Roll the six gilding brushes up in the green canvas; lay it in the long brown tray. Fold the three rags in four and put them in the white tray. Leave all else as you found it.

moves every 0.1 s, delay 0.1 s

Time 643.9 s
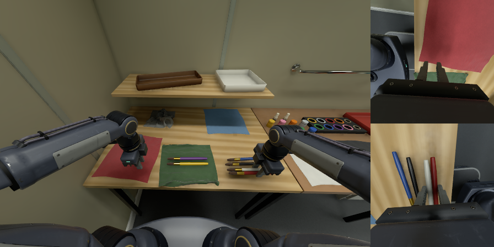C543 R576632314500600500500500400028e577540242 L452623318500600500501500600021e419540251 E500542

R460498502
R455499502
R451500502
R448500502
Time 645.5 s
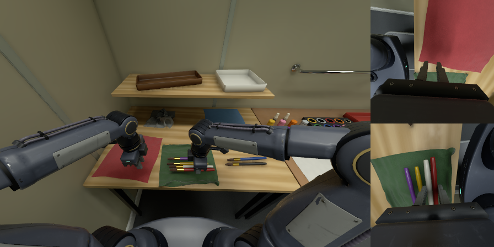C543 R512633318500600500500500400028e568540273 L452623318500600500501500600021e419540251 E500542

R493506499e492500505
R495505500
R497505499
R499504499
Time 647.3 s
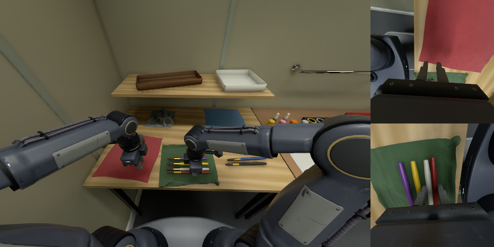C543 R509639318500600500499500400028e564541278 L452623318500600500501500600021e419540251 E500542

hold
hold
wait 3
R500498499
R500496499
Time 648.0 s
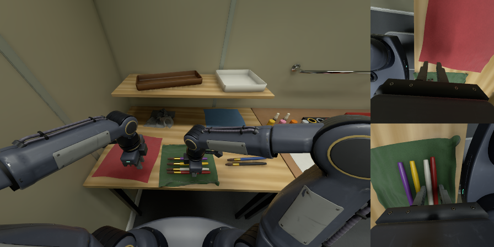C543 R509639318500600500500500400033e564541278 L452623318500600500501500600021e419540251 E500542

R500493499
R501491499
R501491499
R500492499
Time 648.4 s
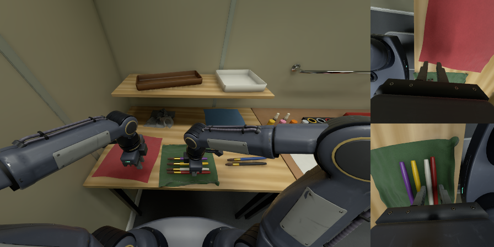C543 R509636318500600500500500400033e565541276 L452623318500600500501500600021e419540251 E500542

R500495499
hold
hold
R500498503500500500540
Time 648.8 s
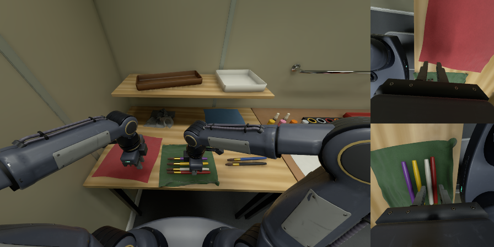C543 R509634318500600500500500400033e565541276 L452623318500600500501500600021e419540251 E500542

R499497506500500500540
R499497507500501500540
R499498507500500500540
R499499507500500500540
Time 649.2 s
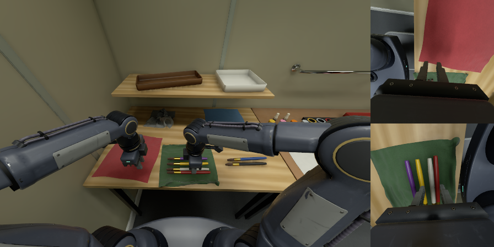C543 R509633321500600500499500400052e565541278 L452623318500600500501500600021e419540251 E500542

R499500506500500500537
R499501505
R500501505
R500501504
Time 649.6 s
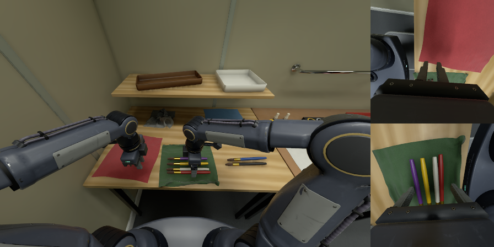C543 R508633324500600500499500400096e564542280 L452623318500600500501500600021e419540251 E500542

R500501502
R500501501
R500501501
hold
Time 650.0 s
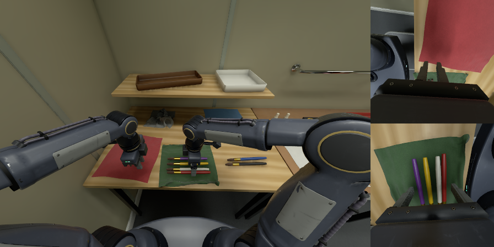C543 R508634325500600500499500400096e563542281 L452623318500600500501500600021e419540251 E500542

hold
hold
R499500499501500500495
R497502499
R496503499
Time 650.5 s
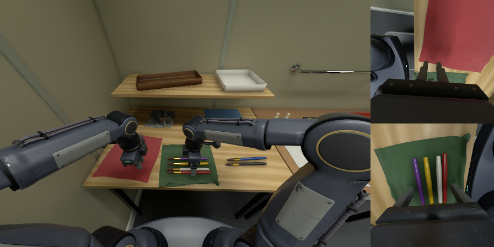C543 R508634325500600500499500400096e563542281 L452623318500600500501500600021e419540251 E500542

R496505499
R496505499
R497505499
R499505499
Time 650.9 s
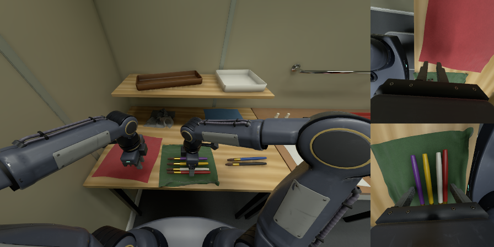C543 R506637325500600500499500400091e561542283 L452623318500600500501500600021e419540251 E500542

R500504499
R500502499
R500501500
hold
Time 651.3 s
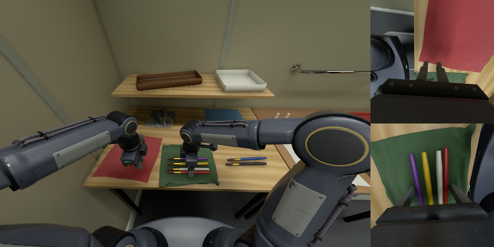C543 R506638325500600500499500400091e561543283 L452623318500600500501500600021e419540251 E500542

R500500499
hold
hold
R500499499500500500497
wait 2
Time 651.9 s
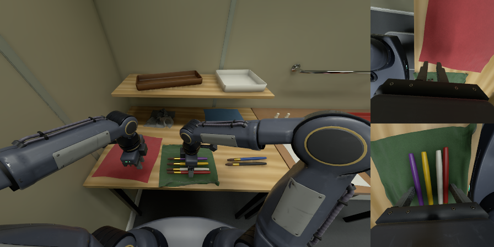C543 R505638325500600500499500400091e561543283 L452623318500600500501500600021e419540251 E500542

R501500500500500500497
hold
R500500499500500500497
R500499499
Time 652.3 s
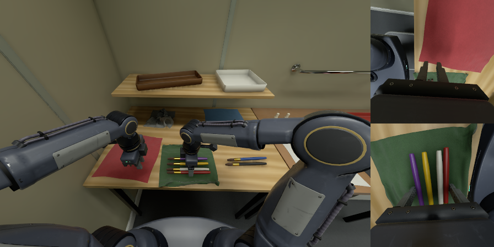C543 R506639325500600500499500400082e561543284 L453623318500600500501500600021e419540251 E500542

R500499499500500500497
hold
R500500499500500500497
hold
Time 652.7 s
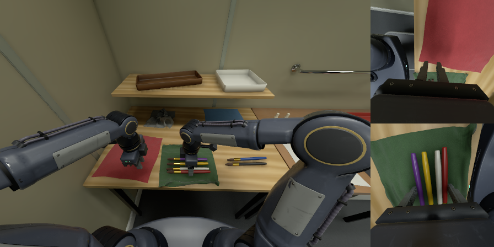C543 R505639325500600500499500400076e561543284 L452623318500600500501500600021e419540251 E500542

R501499499500500500497
hold
R500499499500500500497
R500500500
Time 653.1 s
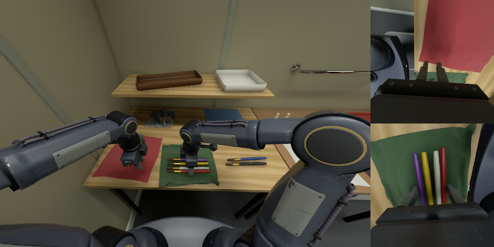C543 R506638325500600500499500400070e561543284 L452623318500600500501500600021e419540251 E500542

R500500500500500500497
hold
R500499499500500500497
hold
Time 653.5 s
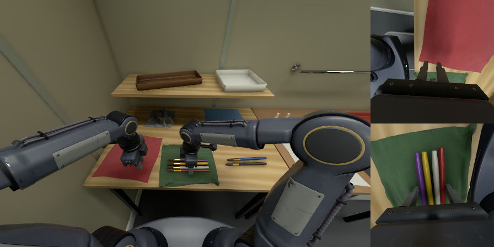C543 R505639325500600500499500400064e561543284 L452623318500600500501500600021e419540251 E500542

R500500499501500500497
R501500499
R501499499500500500497
hold
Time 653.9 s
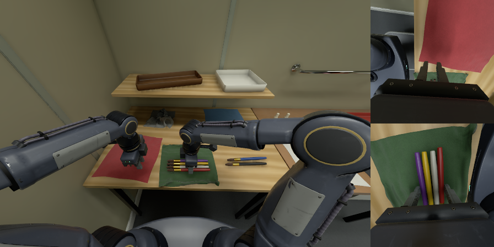C543 R506639325500600500499500400058e561543284 L453623318500600500501500600021e419540251 E500542

R500499499500500500497
R500500499
hold
R500500499500500500497
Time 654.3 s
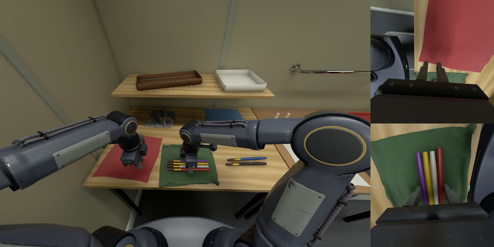C543 R505639325500600500499500400057e561543284 L452623318500600500501500600021e419540251 E500542

hold
hold
hold
hold
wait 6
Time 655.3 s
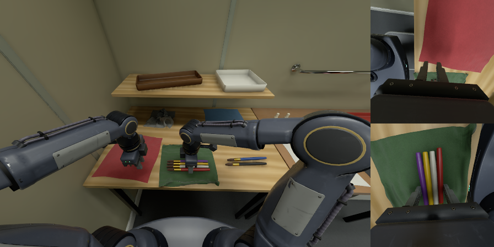C543 R505639325500600500499500400056e561543284 L452623318500600500501500600021e419540251 E500542

hold
hold
hold
hold
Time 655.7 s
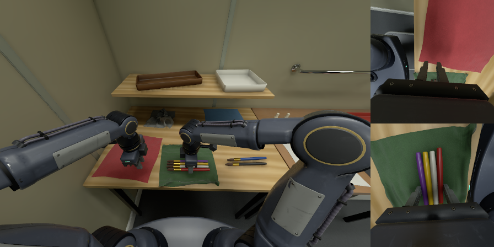C543 R505639325500600500499500400056e561543284 L452623318500600500501500600021e419540251 E500542

hold
hold
hold
hold
hold
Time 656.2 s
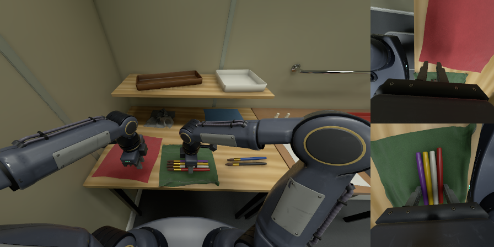C543 R505639325500600500499500400056e561543284 L452623318500600500501500600021e419540251 E500542

hold
hold
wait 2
R501500499500500500506
hold
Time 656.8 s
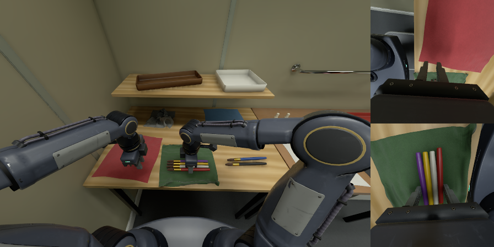C543 R505639325500600500499500400056e561543284 L452623318500600500501500600021e419540251 E500542

hold
hold
hold
R500499500
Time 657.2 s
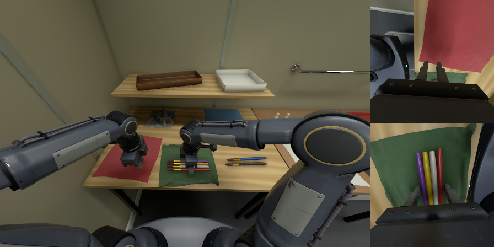C543 R506639325500600500499500400062e561543284 L452623318500600500501500600021e419540251 E500542

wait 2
R500499499
R500498499
R500496499
R500495499
R501493499
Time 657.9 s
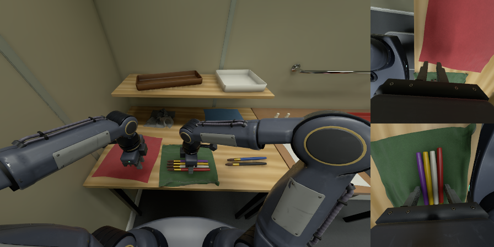C543 R505638325500600500499500400062e561543283 L452623318500600500501500600021e419540251 E500542

R501492499
R501490499
R503489500
R504491500
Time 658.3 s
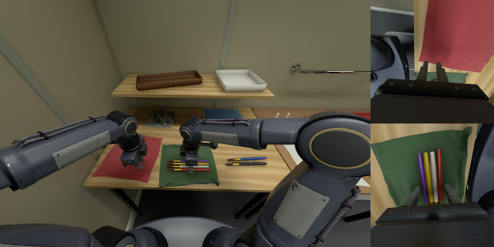C543 R506635325500600500499500400062e562542282 L452623318500600500501500600021e419540251 E500542

hold
hold
hold
R512494499500500500460
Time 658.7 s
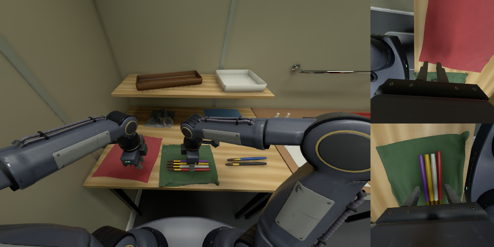C543 R507633325500600500499500400062e562542281 L452623318500600500501500600021e419540251 E500542

R524489499500500500460
R530490500500500501460
R533495500
R539498500500500500471
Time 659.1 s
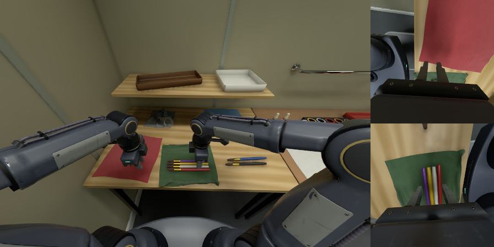C543 R518629325499600500499500400036e569541273 L452623318500600500501500600021e419540251 E500542

R544498501
R548499501
R552499500
R553499500
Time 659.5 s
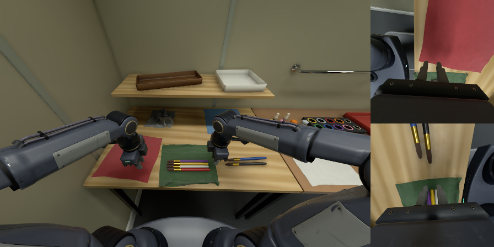C543 R539629326499600500499500400021e576540263 L453623318500600500501500600021e419540251 E500542

R552499500
R551499500
R545499500
R538499501
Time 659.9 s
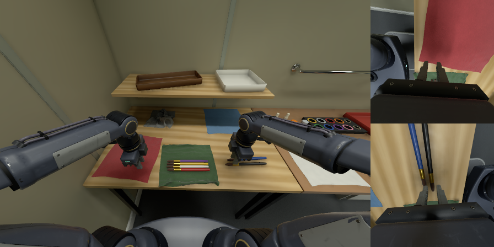C543 R557629326499600500499500400021e578540257 L452623318500600500501500600021e419540251 E500542

R533499500
R525500500
R518501500
R514502500
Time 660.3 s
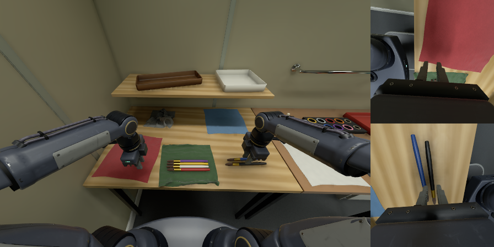C543 R571629326499600500499500400021e578540254 L452623318500600500501500600021e419540251 E500542

R513503499
R512505499
R510506500500499499500
R508506500
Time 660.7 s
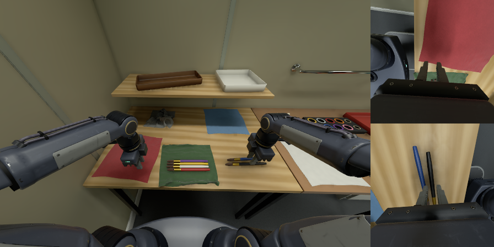C543 R576631326500600500500500400021e578540255 L452623318500600500501500600021e419540251 E500542

R506506499
R503505499
R502504499
R501503499
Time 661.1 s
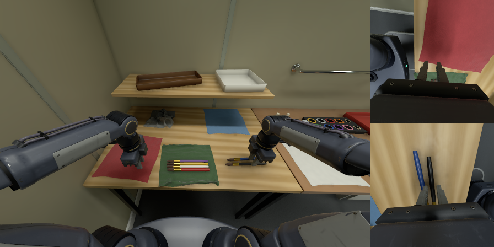C543 R578634326500600500500500400021e579541256 L452623318500600500501500600021e419540251 E500542

hold
hold
R500500500
hold
hold
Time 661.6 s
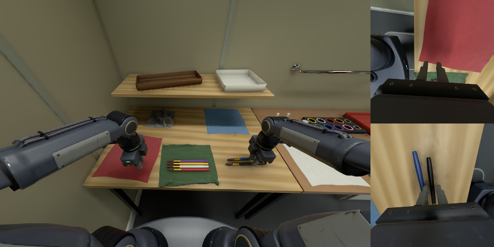C543 R578634326500600500500500400021e579541256 L452623318500600500501500600021e419540251 E500542

R500500499500499500497
R499502499
R499504499
R500505499
